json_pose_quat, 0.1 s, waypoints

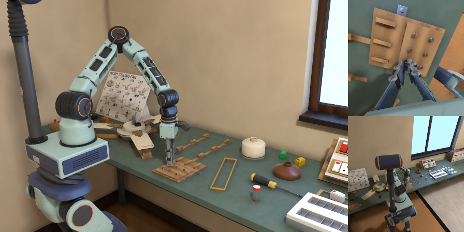R 322 -229 38, 0 0 -100, -86 -51 0, 10. Base. Camera -651 -1167 689, 69 65 -31, 67 -74 -3
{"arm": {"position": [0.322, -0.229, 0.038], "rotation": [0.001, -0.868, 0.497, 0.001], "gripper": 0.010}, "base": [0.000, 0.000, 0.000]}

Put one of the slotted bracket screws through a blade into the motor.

{"arm": {"position": [0.322, -0.229, 0.040], "rotation": [0.002, -0.867, 0.498, -0.003], "gripper": 0.009}}
